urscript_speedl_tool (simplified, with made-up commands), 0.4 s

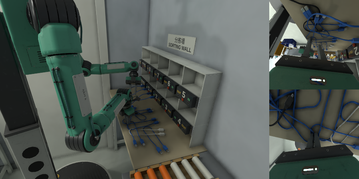R -40 585 772, 9 99 7, 65 0 -76, 3. L -9 463 944, -4 78 -63, 100 1 -5, 26. Base. Camera 605, 0 42 91, 100 -1 0

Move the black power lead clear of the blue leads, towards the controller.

right: speedl(in_tool([-0.020, 0.103, -0.004, 0.09, 0.00, -0.71]), a=5)
right: rq_move(255)
left: speedl(in_tool([0.000, 0.001, 0.000, 0.00, 0.00, 0.00]), a=5)
left: rq_move(195)
set_base([0.000, 0.000, 0.000])
